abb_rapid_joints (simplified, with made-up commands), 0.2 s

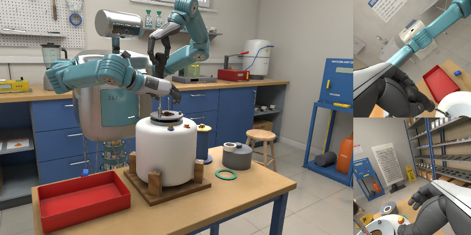R joints 98 13 -69 41 131 -75 -2, 600 2 1089, -58 58 -57, 71 71 0, 46, tips 15 17 124, 22 78 125, 4 77 125. L joints 121 19 -71 69 118 -87 -24, 506 24 1208, 0 0 -100, -9 100 0, 23, tips 14 -26 124, 21 -64 126, 4 -63 125. Torso joints 247. Base. Camera 1331 -402 1243, -82 51 -26, 52 86 3
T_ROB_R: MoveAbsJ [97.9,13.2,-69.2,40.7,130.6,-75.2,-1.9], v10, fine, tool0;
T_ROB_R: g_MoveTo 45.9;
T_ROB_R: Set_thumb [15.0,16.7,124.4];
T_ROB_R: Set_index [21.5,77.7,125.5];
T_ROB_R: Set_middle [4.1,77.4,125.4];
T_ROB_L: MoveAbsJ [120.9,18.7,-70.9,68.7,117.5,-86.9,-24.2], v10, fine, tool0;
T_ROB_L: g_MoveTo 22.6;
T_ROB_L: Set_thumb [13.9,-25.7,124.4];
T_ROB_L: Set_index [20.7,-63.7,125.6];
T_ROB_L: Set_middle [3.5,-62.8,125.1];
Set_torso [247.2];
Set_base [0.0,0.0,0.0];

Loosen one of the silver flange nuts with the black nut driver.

T_ROB_R: MoveAbsJ [97.9,13.1,-69.2,40.5,130.6,-75.3,-1.9], v10, fine, tool0;
T_ROB_R: g_MoveTo 46.1;
T_ROB_R: Set_thumb [15.2,16.5,124.4];
T_ROB_L: MoveAbsJ [120.8,19.6,-71.5,70.8,116.4,-85.3,-21.0], v50, fine, tool0;
T_ROB_L: g_MoveTo 7.6;
T_ROB_L: Set_thumb [16.7,-50.5,116.4];
T_ROB_L: Set_index [19.8,-47.0,119.4];
T_ROB_L: Set_middle [4.1,-54.8,121.9];
